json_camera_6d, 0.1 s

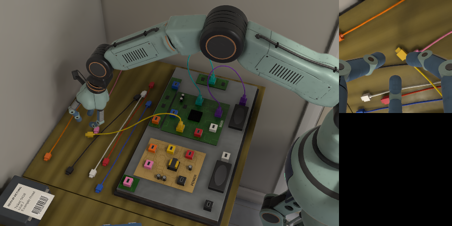R -258 16 1298, -32 61 72, 91 -1 41, 31, tips 0 -24 146, 21 12 146, -20 12 146. Base. Camera 1907, 0 -65 -76
{"arm": {"position": [-0.258, 0.016, 1.298], "rotation": [-0.256, -0.790, 0.557, 0.913, -0.009, 0.407], "gripper": 0.031, "thumb": [0.000, -0.024, 0.146], "index": [0.021, 0.012, 0.146], "middle": [-0.020, 0.012, 0.146]}, "base": [0.000, 0.000, 0.000]}

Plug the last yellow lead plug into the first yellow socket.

{"arm": {"position": [-0.262, 0.038, 1.324], "rotation": [-0.105, -0.769, 0.630, 0.956, 0.097, 0.278], "gripper": 0.031, "thumb": [0.000, -0.023, 0.147], "index": [0.022, 0.012, 0.146], "middle": [-0.020, 0.012, 0.146]}, "base": [0.000, 0.000, 0.000]}
